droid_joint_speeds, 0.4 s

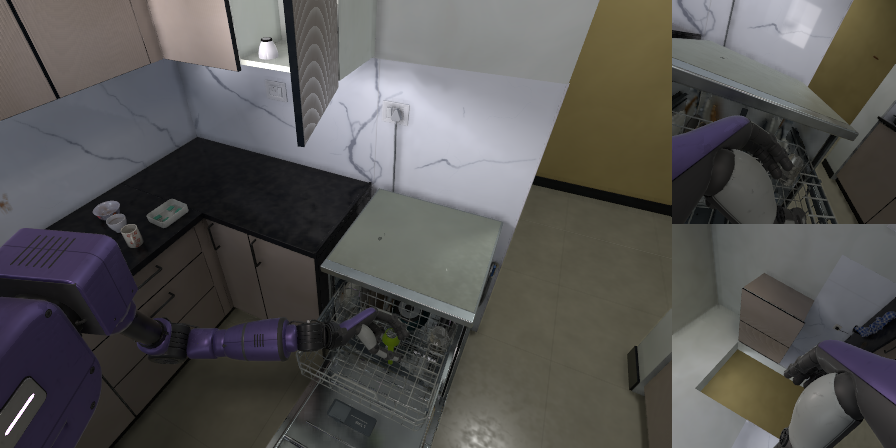R joints 38 33 -15 137 -133 48 -68, 652 -105 1443, 12 98 17, 99 -13 2, 168, tips 26 -19 216, 37 182 218, 7 183 219, -22 184 213, -49 181 180. L joints -1 18 7 98 -15 -37 109, 813 631 735, 83 -23 -50, -26 -97 2, 69, tips 26 -35 218, 41 -130 219, 11 -129 219, -17 -70 116, -37 -69 104. Torso joints 489. Camera 680 -138 1949, -8 76 -65, 100 8 -2

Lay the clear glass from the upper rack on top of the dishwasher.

[0.00, 0.00, 0.00, 0.00, 0.00, 0.00, 0.00, 0.00, 0.000, 0.000, 0.000, 0.000, 0.000, 0.000, 0.000, 0.000, 0.000, 0.000, 0.000, 0.000, 0.000, 0.000, 0.000, -0.03, -0.18, 0.20, -0.20, -0.56, 0.28, 0.18, 0.59, 0.000, 0.000, 0.000, 0.000, 0.000, 0.000, 0.000, 0.000, 0.000, 0.000, 0.000, 0.000, 0.000, 0.000, 0.000, 0.000]
